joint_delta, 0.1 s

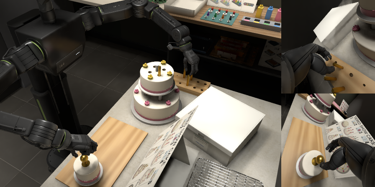R joints 119 77 -123 92 123 -58 -48, 501 -383 1058, 0 0 -100, 61 79 0, 44, tips 13 11 104, 20 67 105, 5 68 105, -8 34 56, -18 32 50. L joints 102 48 -116 73 105 -39 -3, 656 293 1026, 0 0 -100, -92 39 0, 26, tips 12 -20 104, 20 -59 106, 6 -59 106, -8 -34 55, -18 -33 50. Torso joints 769. Base. Camera 949 -733 1811, -37 64 -67, 88 48 -2

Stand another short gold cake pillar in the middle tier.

Rt500500500m500500500r500500500l500500500 L498500499501498504502499t500500500i500500500m500500500r500500500l500500500 B500500500
